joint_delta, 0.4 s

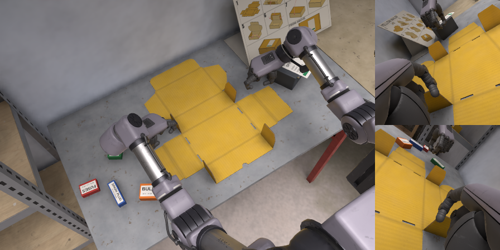R joints 30 7 77 52 -90 -67, 580 -187 86, 6 18 -98, 30 94 19, 26, tips 16 18 109, 23 74 109, 5 44 74, -11 40 66, -27 38 60. L joints 31 8 75 53 -90 -69, 582 191 86, 6 -18 -98, -28 94 -19, 26, tips 15 -18 109, 23 -74 110, 5 -44 74, -11 -40 66, -27 -38 60. Torso joints 519. Base. Camera 72 316 1028, 46 -20 -86, -51 -85 -8

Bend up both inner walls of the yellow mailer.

R452574481558497418499t500500500i500500500m500500500r500500500l500500500 L460569469547495414501t500501500i500500500m500500500r500500500l500500500 B500500500
